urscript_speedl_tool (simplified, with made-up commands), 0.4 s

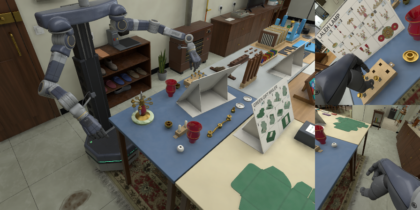R -273 764 721, 32 91 25, 60 1 -80, 24, tips 15 19 124, 15 74 125, 7 44 74, -10 40 66, -21 39 59. L 279 796 1444, 0 100 0, -46 0 89, 12, tips 15 -27 124, 15 -66 125, 7 -43 74, -10 -40 66, -22 -39 60. Base. Camera 917, 0 63 78, 100 0 0

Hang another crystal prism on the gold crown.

right: speedl(in_tool([0.000, 0.000, 0.000, 0.00, 0.00, 0.00]), a=5)
right: rq_move(191)
right: set_thumb([0.000, 0.000, 0.000])
right: set_index([0.000, 0.000, 0.000])
right: set_middle([0.000, 0.000, 0.000])
right: set_ring([0.000, 0.000, 0.000])
right: set_little([0.000, 0.000, 0.000])
left: speedl(in_tool([0.000, 0.000, 0.035, 0.00, 0.00, 0.01]), a=5)
left: rq_move(223)
left: set_thumb([0.000, 0.000, 0.000])
left: set_index([0.000, 0.000, 0.000])
left: set_middle([0.000, 0.000, 0.000])
left: set_ring([0.000, 0.000, 0.000])
left: set_little([0.000, 0.000, 0.000])
set_base([0.000, 0.000, 0.000])
